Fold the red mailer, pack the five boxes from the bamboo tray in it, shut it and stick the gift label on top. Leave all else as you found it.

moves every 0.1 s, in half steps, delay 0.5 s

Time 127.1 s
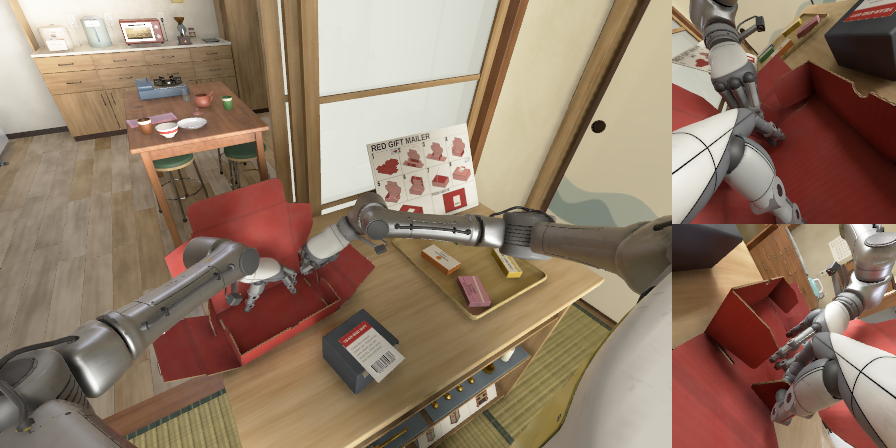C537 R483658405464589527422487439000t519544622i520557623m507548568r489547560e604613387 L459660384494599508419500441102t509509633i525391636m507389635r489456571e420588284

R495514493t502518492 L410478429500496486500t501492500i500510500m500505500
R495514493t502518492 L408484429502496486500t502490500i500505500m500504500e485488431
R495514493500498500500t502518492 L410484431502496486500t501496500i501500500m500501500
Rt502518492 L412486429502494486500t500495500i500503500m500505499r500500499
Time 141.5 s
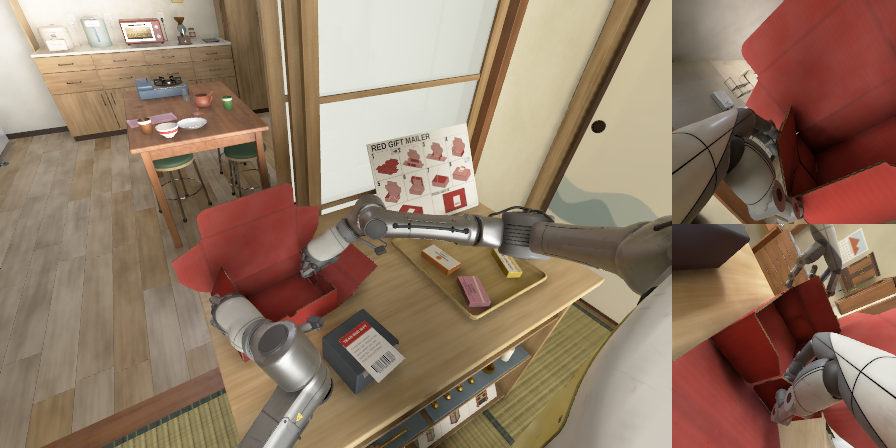C537 R483660405464590526423488437000t519543622i520558624m507548568r489547560e603613387 L447646353464587533564549441071t511493634i526406636m506406635r489457571e446638244

L499522508486498490500t500498500i501502500r500500497
L497520505489494492500t500499500m500499500r500499497
L496518503489494492500t499500500r500499499
L494520503489498492500m500499501r500499501
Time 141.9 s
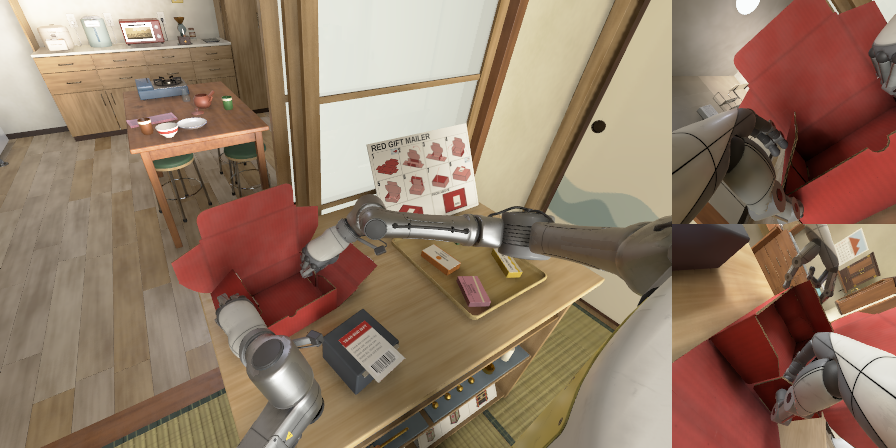C537 R483660404464590526423488437000t519543622i520558624m507548568r489547560e603613387 L449649354470588537555548431067t512491634i525406635m506410635r489457569e441634240

L494520503491500491500t500501500i500499500r500500502
Li500499500
Lm500498503r500501502
Lm500499503
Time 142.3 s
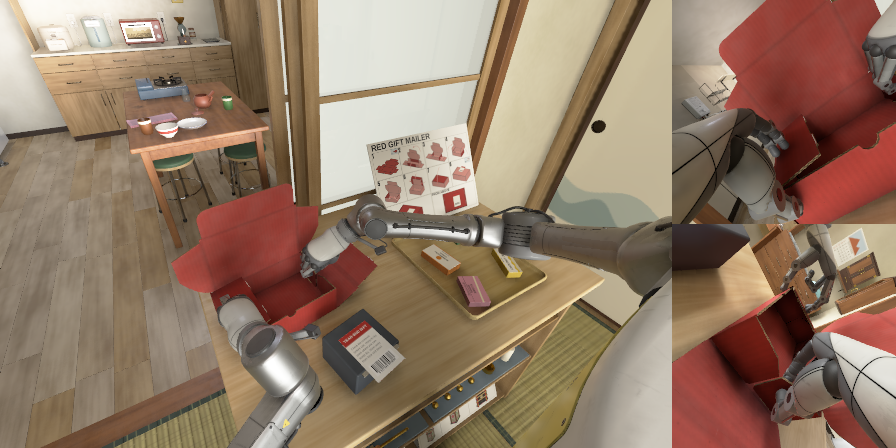C537 R483660405464590526423488437000t519543622i520558624m507548568r489547560e603613387 L450651355475592531558540429066t512491634i526407635m507410634r489456566e442635244

Lr500500502
L497510496498498498500m500498503
L499498494500496502500t500502500i500497500m500495503r500500502e500500502
L499496494500496500500t499503500i500496500m500493502e499498504
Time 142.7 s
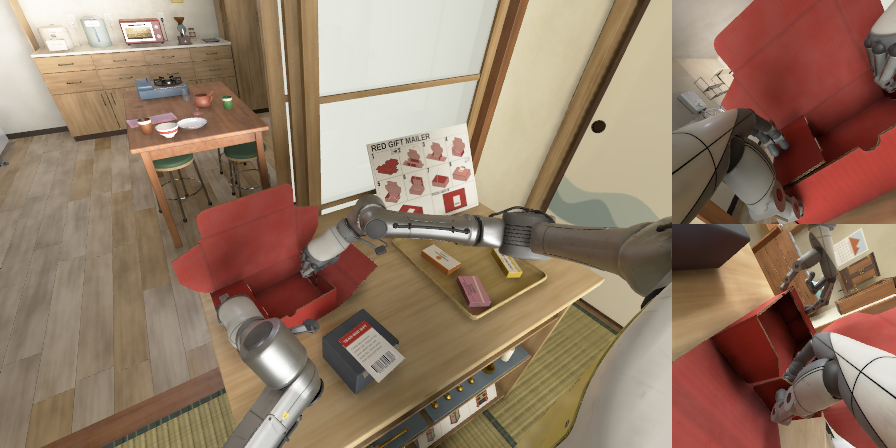C537 R483660405464590526423488437000t519543622i520558624m507548568r489547560e603613387 L450651356477593529559537428067t512492634i526407635m507410632r489456567e441634244

Lm500493501
L500506498493500495500t500502500i500498500r500500501
L498512502491504491500m500499500
L494512501484512488500
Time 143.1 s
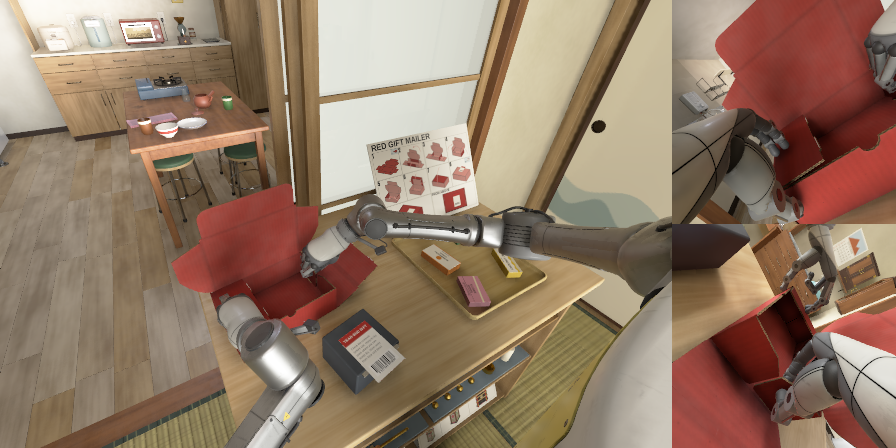C537 R483660405464590526423487437000t519544622i520558624m507548568r489547560e603613387 L450651355475592530559539430069t512492634i526406635m507409634r489456570e442635244

L488510498477522483500
L477500495467540481500
L467492495458560478500
L461490498457576482500m500499503
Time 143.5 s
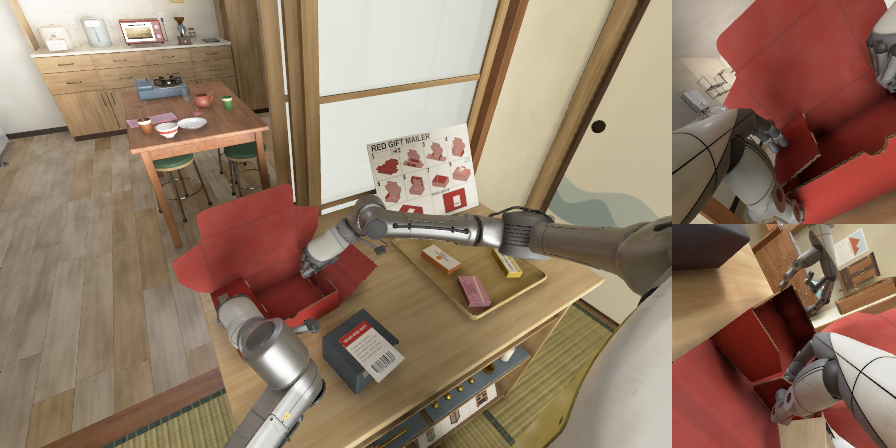C537 R483660405464590526423488437000t519544622i520558624m507548568r489547560e603613387 L450651355476593528560536429078t511496634i526402635m507402635r489456571e441634245

L462490500464582487500m501496504
L472494500478558491500m500493504e447404508
L486500498491526493500m500490504e476454504
Lm500489503
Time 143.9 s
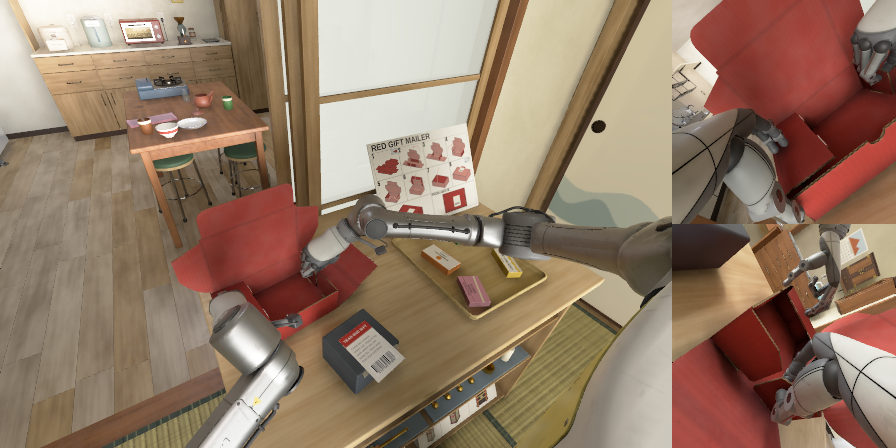C537 R483660405464590526423488437000t519543622i520558624m507548568r489547560e603613387 L448650354490598515546518413077t511497634i526402635m507404633r489456571e433627245

Lm500488502
L498508500i500502500m500497502
L499504504494510513500t501497500i500505500m499504500
L499500508488526530500t501493500i500508500m499508500
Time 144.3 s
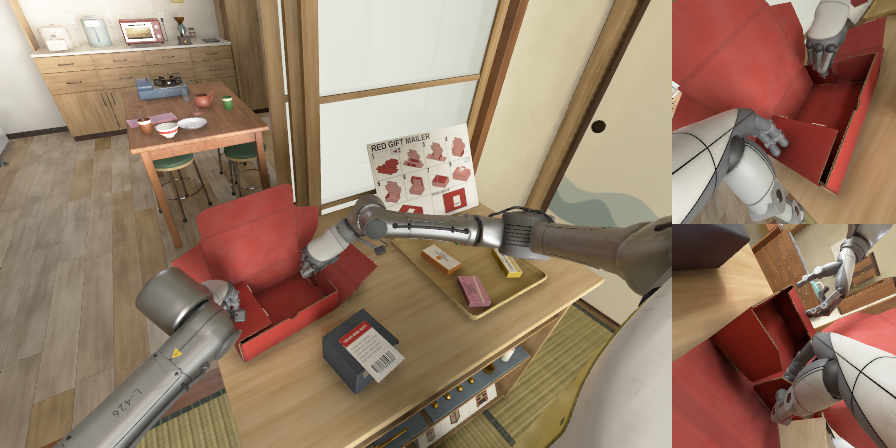C537 R483660404464590526423488437000t519544622i520558624m507548568r489547560e603613387 L442647354499600498502498400074t511496634i526402635m507409635r489456571e417603246

L498498510490538538500t502490500i500510500m499510500
L495498509495544535500t502489500i500511500m500505500
L493500507499546520500t502490500i500511500m500505500
L491500507499548506500t501491500i500505500
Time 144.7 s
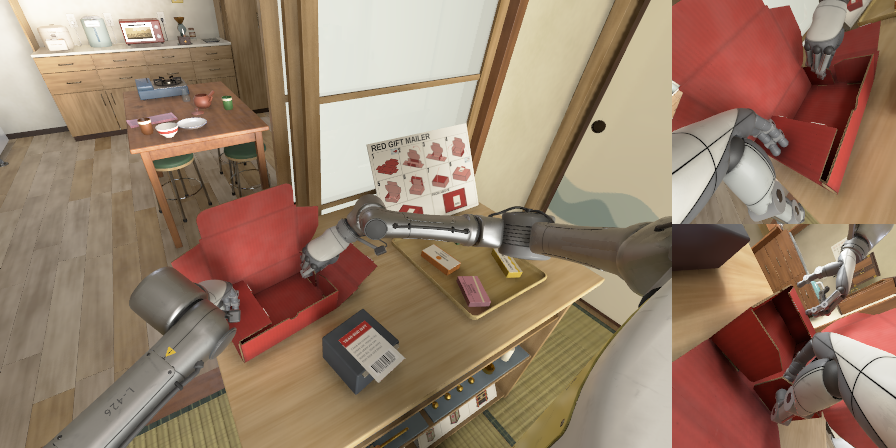C537 R483660404464590526423488437000t519543622i520558624m507548568r489547560e603613387 L441647354496600497499497400073t511496634i526404635m507409636r489456571e416601246

L491502507495546495500t500497500i500504500
L491504509492544489500t500497500i500503500
L494506513490542485500t500497499i500503500m500503499r500500499
Rt505519491i503484491 L498506514490538485500t501489498i500506499m500506498r500500497
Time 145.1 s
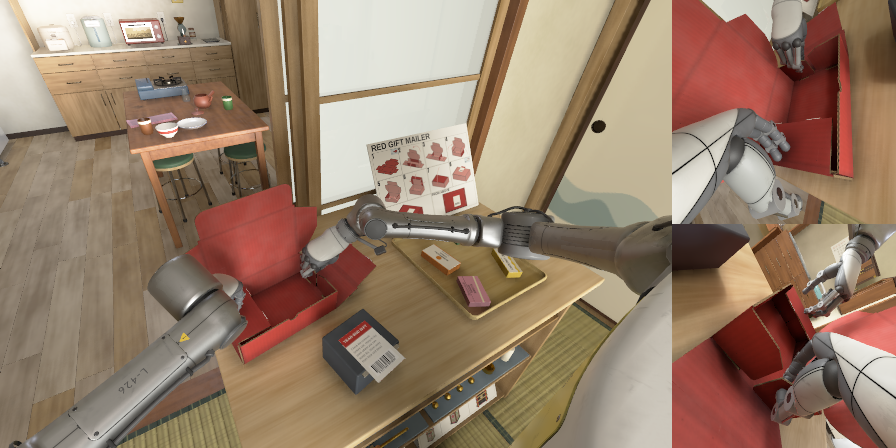C537 R483660404464590526423487437000t519544622i520558623m507548568r489547560e603613387 L440646356474597497475491404053t513485634i526413635m507417636r489456571e415597251

Rt505519491 L502508514490534485500t500499500i501500500m500499500r500501500
Rt505519491 L504512514492530485500m500498501r500500501
Rt505519491 L508514513492526485500t499505501i501496501
Rt505519491 L510518513492520487500m500499500
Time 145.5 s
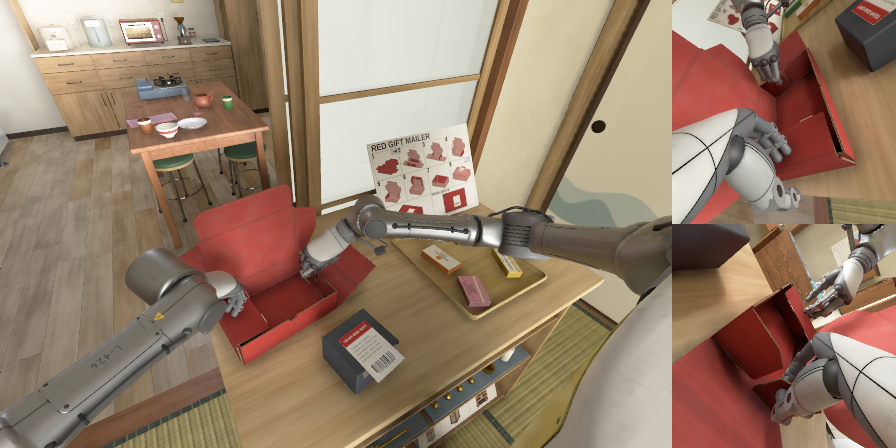C537 R483660404464590526423488437000t519544622i520558623m507548568r489547560e603613387 L438647358477597502446489417043t514479634i525419635m507420636r489456571e412589253

Rt505519491 L514522512493516491500i500497501
Rt505519491 L516522510493512495500i500500501
Rt505519491 L513514504i500501500m500497501
Rt505519491 L506508501
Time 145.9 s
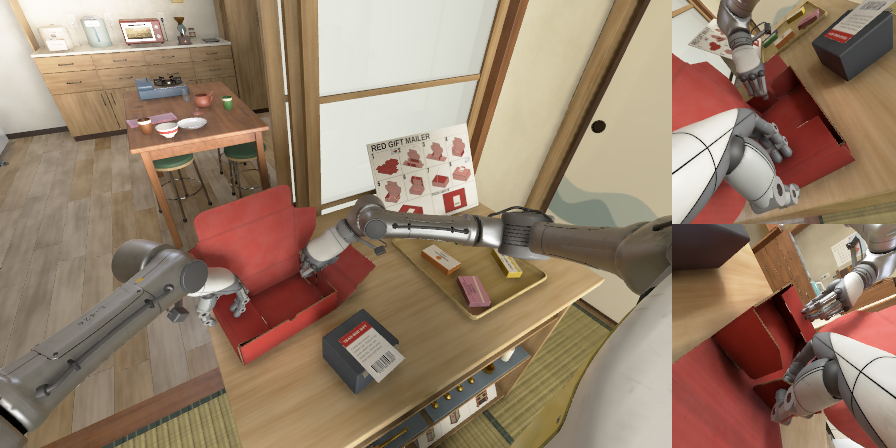C537 R483660404464590526423488437000t519544622i519558623m507548568r489547560e603613387 L439649361488599500427491433038t514476634i526423634m507421635r489457571e412585260

Rt505519491 Lm501497501
Rt505519491
Rt505519491 Lt500499500i500501500
Rt505519491 L500504498i500505500m500504501
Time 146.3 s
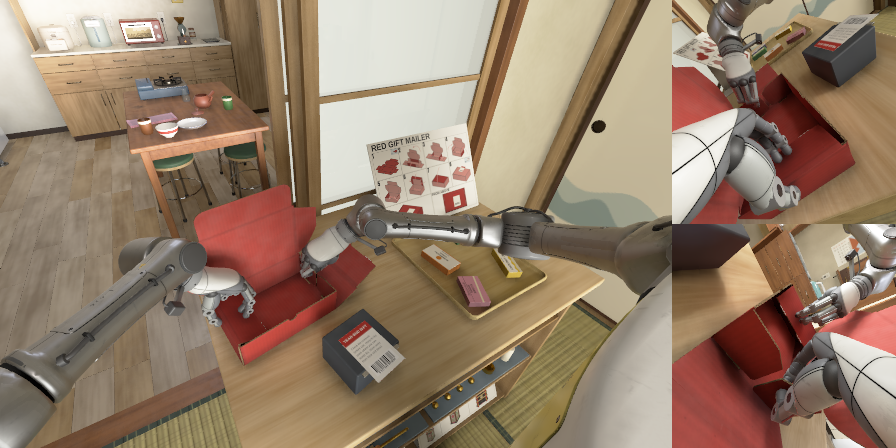C537 R483660404464590526423488437000t519544622i519558623m507548568r489547560e603613387 L441653364494600497419493442041t514478634i526419636m507422634r489456571e414587267

Rt505519491
Rt505519491 L497506496498498502500i500505500m499505500
Rt505519491 L495506495497498505500i500506500m499506499
Rt505519491 L495506495497498505500m500507499
Rt505519491 L495504497t501492499i499504499m500504499r500500499
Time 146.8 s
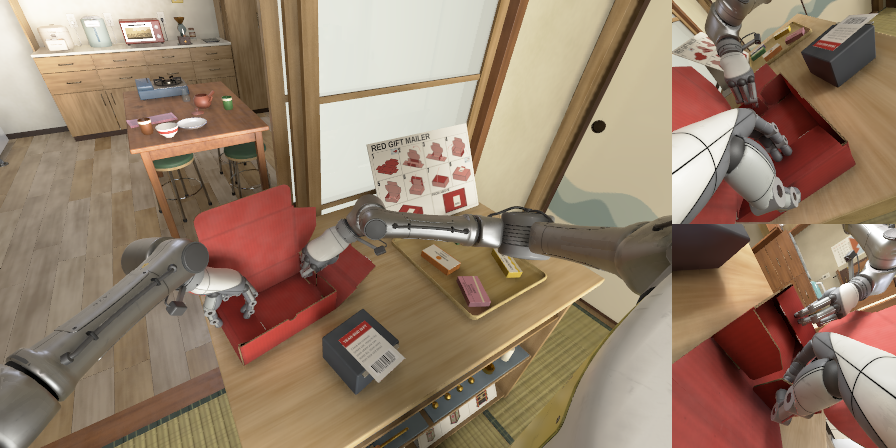C537 R483660404464590526423488437000t519544622i519558623m507548568r489547560e603613387 L442653364494600496419493442043t514479634i526421635m507419635r489456571e414587268

Rt505519491 L495506495499498504500t501492499m500503499r500500498
Rt505519490 L495506495497498505500t500493499r500500497
L495504497t500496499
L497504496499500504500t499498499i500503499
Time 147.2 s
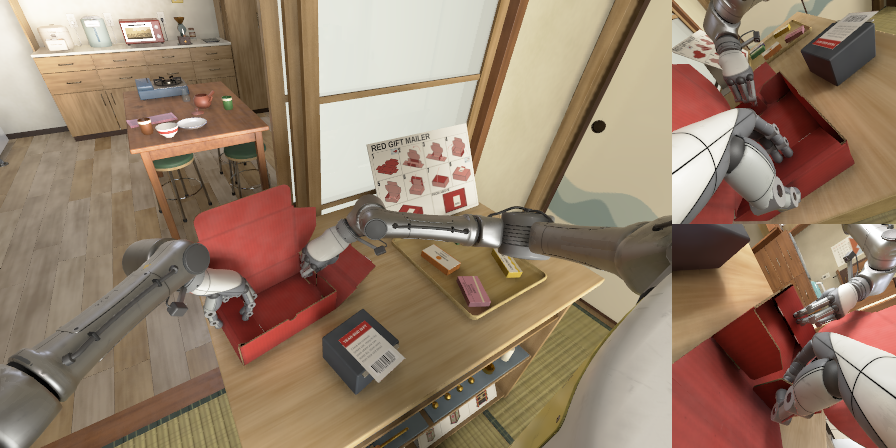C537 R483660404464590526423487437000t519544622i519558623m507548568r489547560e603613387 L441654364493600495419492441039t514479634i526424636m507422636r489456571e414587268

L497504496499500504500t499499500m500503499r500500499
L497506494t499497500i500505499m500505499
L495504495496498503500t500496500i499504500m500504499
L495506495t500496500
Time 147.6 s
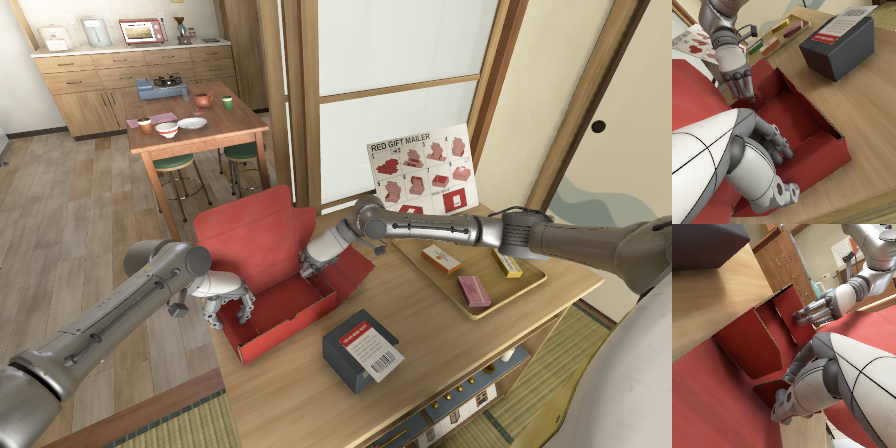C537 R483660404464590526424487437000t519544622i519558623m507548568r489547560e603613387 L441655363491599494420489441032t515474634i526426635m507424635r489456570e414587268

L497504496497500505500t500498500
L497504496499500504500t500497499i500504499m500503499
L497504496499498504500t500498499
L495506497498498502500t499498500
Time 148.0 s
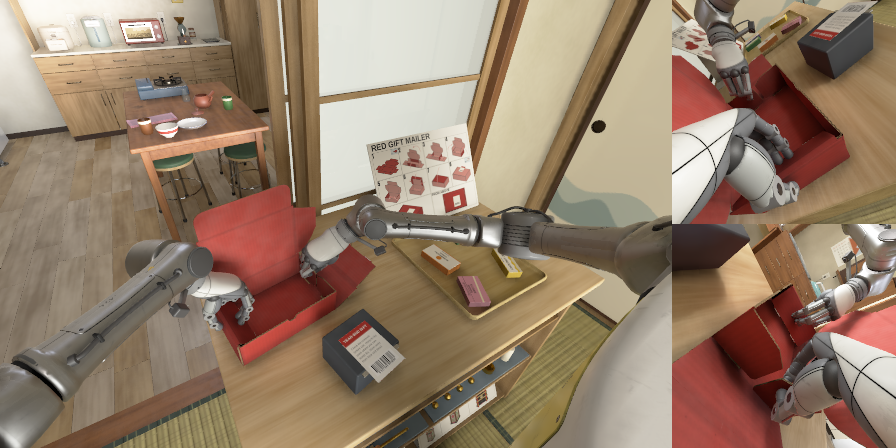C537 R483660404464590526424487437000t519544622i519558623m507548568r489547560e603613387 L440656363489599493420487441030t515473633i526427635m507425635r489456568e414587268

L497504496t499500500m500502500
Lt499500500
Lt499500500
Lt499500500
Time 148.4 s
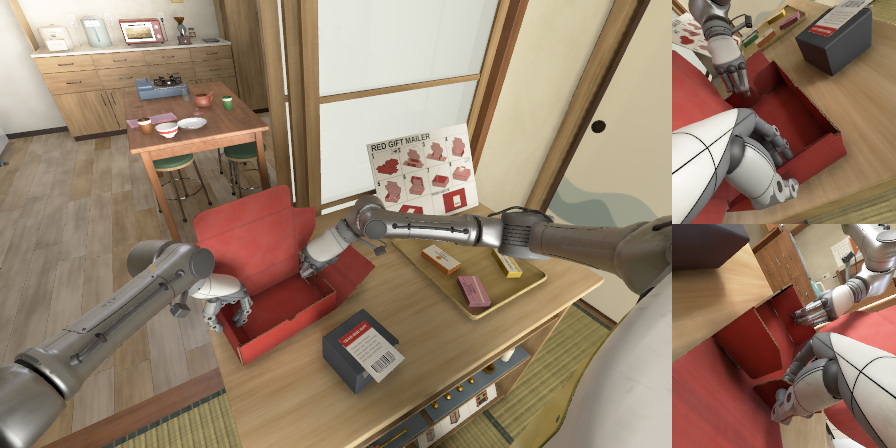C537 R483660404464590526424487437000t519544622i519558623m507548568r489547560e603613387 L439657362487599491421484441024t515469633i525429635m507428634r489456568e414587269

Lt500498500i500504500m500502500
Lt500498500
R502498498 L502498498t500498500m500503500
Lt499499500
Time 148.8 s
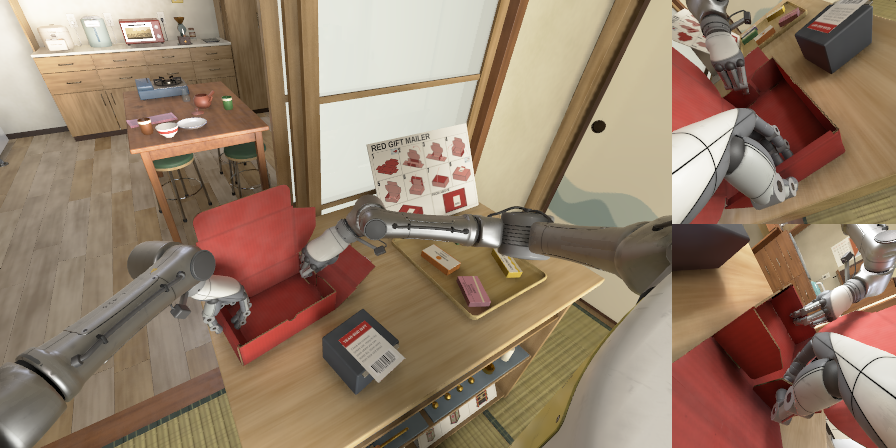C537 R483660404464590526424487437000t519544622i519558623m507548568r489547560e603613387 L439657362487599490422483440022t516468633i526430635m507429634r489456568e414587269

Lt500497499i499504499m500503499
Lt500495499i499505499m500503499
Lt500494498m500504499r500499499
Lt500493498i499506499
L500500500t500492498m500505499r500499498
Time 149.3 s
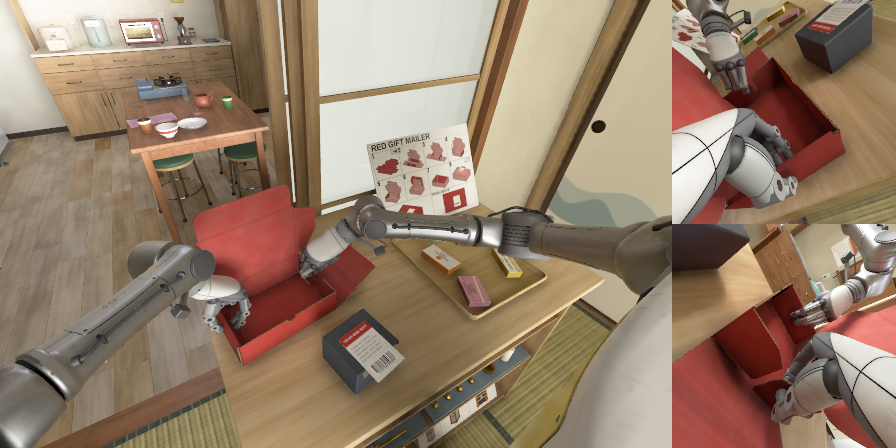C537 R483660404464590526424487437000t519544622i519558623m507548568r489547560e603613387 L439657362487599490422483440019t516467633i526431635m507431635r489456568e414587269

L500502500t500490498i499507499
Lt500489497i499507498m499506498
R500500500 Lt501488497i499507498r500500499
L500502498502500498500t501487496m499506498
L497502496508500489500t501485496i499508498m500507498r500500499
L495502495515500481500t501483495i499509497m500508497r500500499
L495502493519500477500t501482495i499510497m500508497
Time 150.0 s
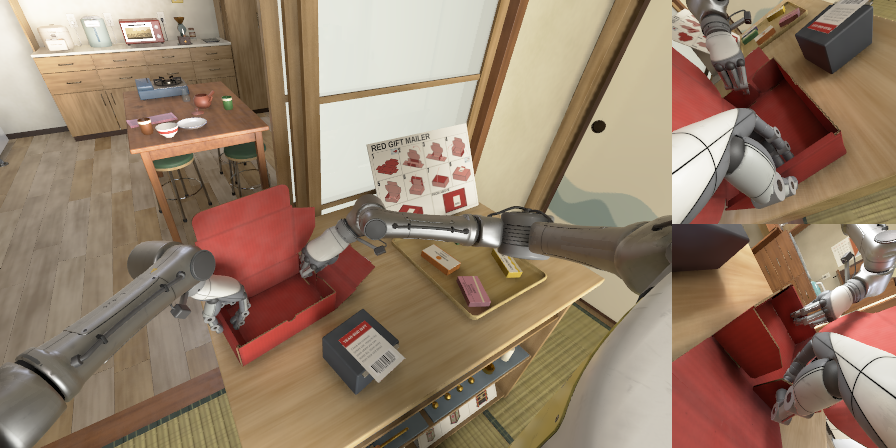C537 R483660404464590526423488437000t519544622i519558623m507548568r489547560e603613387 L439657362487599490422483440017t516466633i525433636m507432635r489455566e414587269

L495502495519500477500t501482494i498512496m499510496r500500499
L495502495518500475500t501482494m499510496
L495502495516500475500t501481494i498513496m499511496r500499499
L495502495519500477500t501481493m500511495r500499499
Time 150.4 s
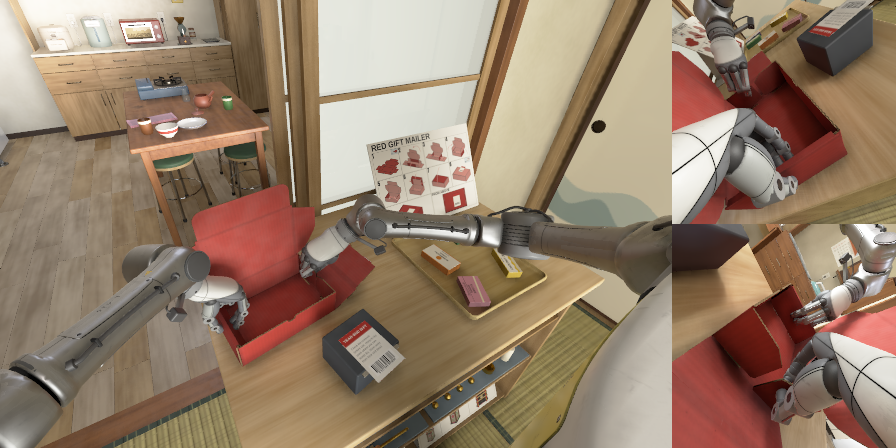C537 R483660404464590526423488437000t519544622i519558623m507548568r489547560e603613387 L439657362492599494421490440016t516466633i526433636m507433635r489455565e414588267

L497502496519500477500t501480493i498514495m500512495r500499498
L497504494518500475500t501480493i497515495m500513494
Lt501480492i497516494m499514493
L504504499496500503500t501479492i497517494m499515493
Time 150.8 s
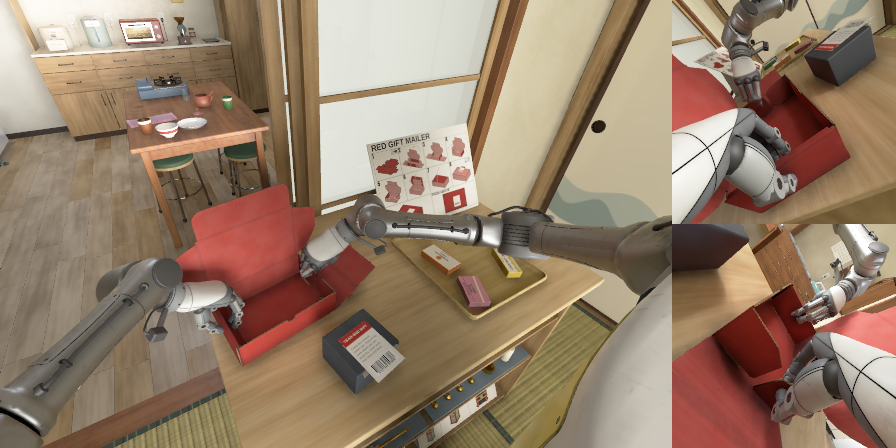C537 R483660404464590526423488437000t519544622i519558623m507548568r489547560e603613387 L438657361508599507421511440013t516463633i526434636m506433635r489455564e414592260

L507504503485500519500t501479492i497518493m498516492r500500499
L509506503482500525500t501478492e490466530
L507508503482500527500t501478491i496518493
L506510501480500527500t501477491
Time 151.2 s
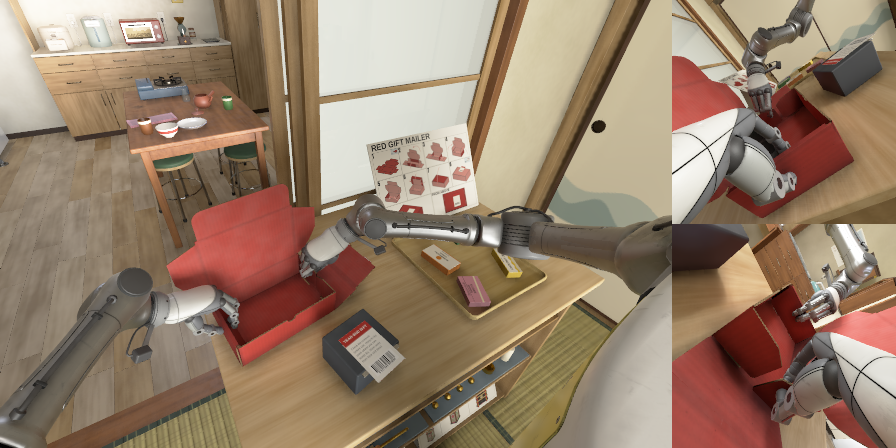C537 R483660404464590526423488437000t519544622i519558623m507548568r489547560e603613387 L437657361524595519424531442012t517461632i526433636m507433636r489454562e416599255

L504512501483500521500t501476490r500499499
L502512500490500512500t501475490i498516494m500513494
Lt501474489i498515495
Lt501473489i498514495m500512495
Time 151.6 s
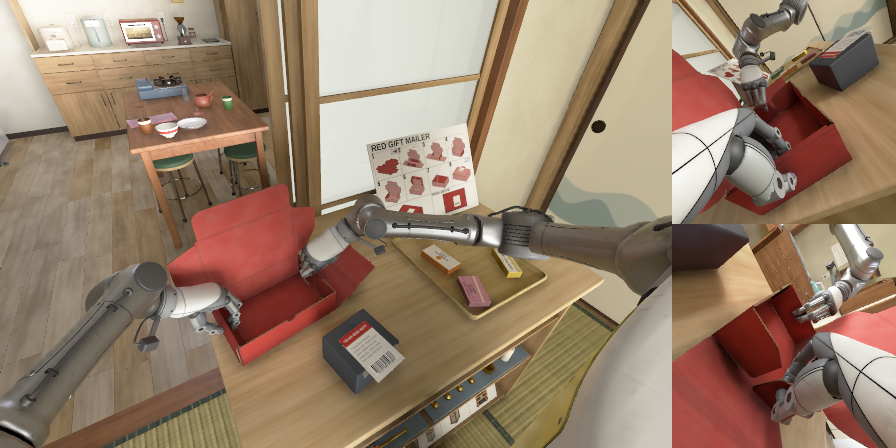C537 R483660404464590526423488437000t519544622i519558623m507548568r489547560e603613387 L438657361510599508421513440012t517463633i526434635m506434635r489454561e414593259

Lt501473489
L497512494t501478492i497512496m500510496
L495514495498502502500t500481493i498511497m500509497
L495516493t500483494i498510497m500508497
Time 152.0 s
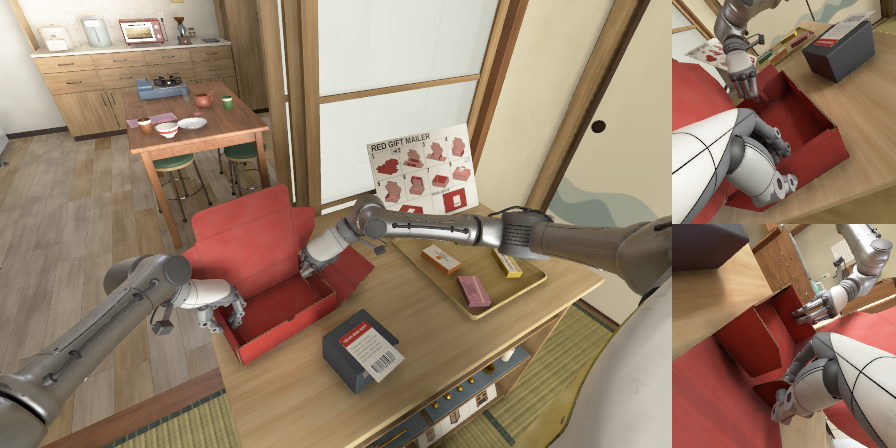C537 R483660404464590526424487437000t519544622i519558623m507548568r489547560e602613387 L438657361501600501421501439013t516464633i526436635m506435634r489453560e414590263

L493516493t499484495i498509497m500507498
L493522491t501485495
L493532493t501486496
L493538493t501487496
L495540493t501487496i499510497
L493540491t501487496m499508498
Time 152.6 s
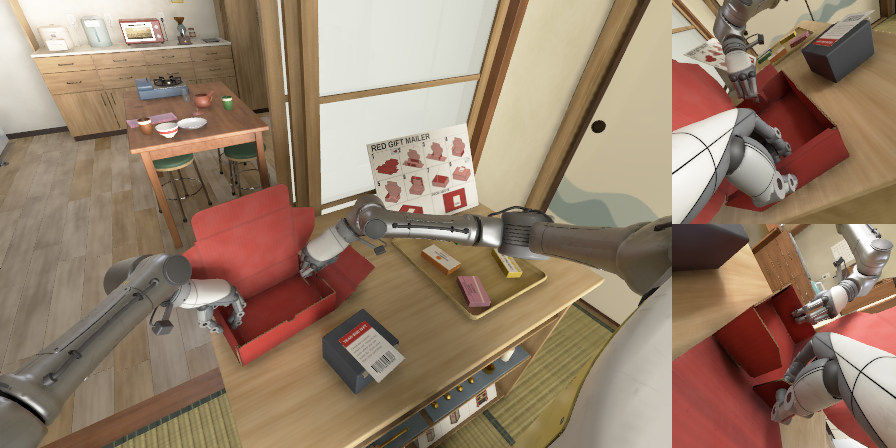C537 R483660404464590526423487437000t519544622i519558623m507548568r489547560e602613387 L438657361501600501420501440013t516464633i526435635m507435634r489453560e414590263

L492544489t501487496
L492540489t501487496i498511497
Lt501487496
L492524489t501487496
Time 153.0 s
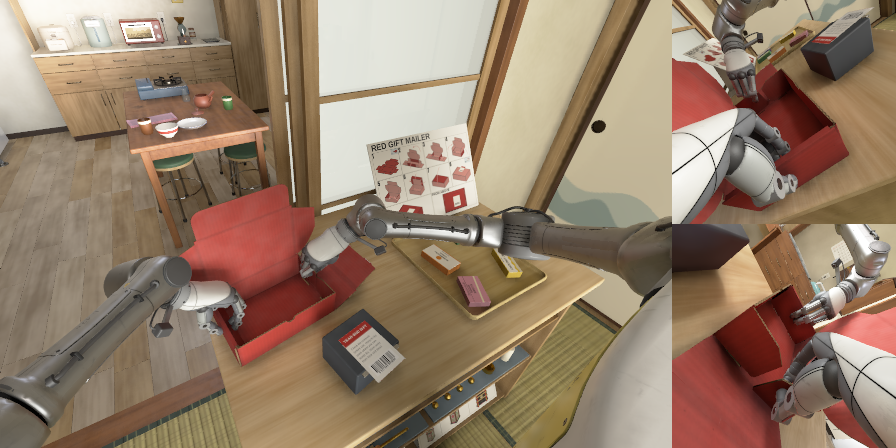C537 R483660404464590526424487437000t519544622i519558623m507548568r489547560e602613387 L438659361501600502420502440015t516465633i525433635m507433634r489453560e414591263

L495506491t501486496
L497496490t501487496
L497494492t501487496
Rt504518491i503484490 Lt501486496
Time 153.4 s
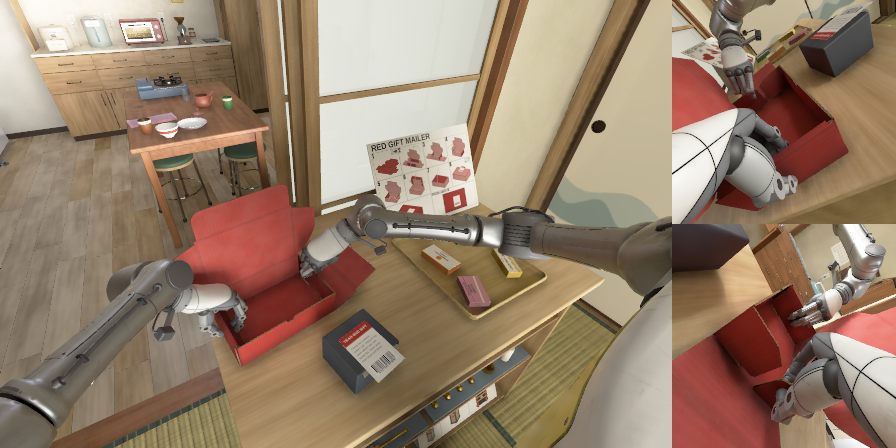C537 R483660404464590526424487437000t519544622i519558623m507548568r489547560e602613387 L438661362501600502420502440018t516466633i526432636m507431635r489453559e415592263

Lt501486496
Lt501486496i499511497
Rt504517492i502483490 Lt501485496
Lt501490497i499507498m500506498
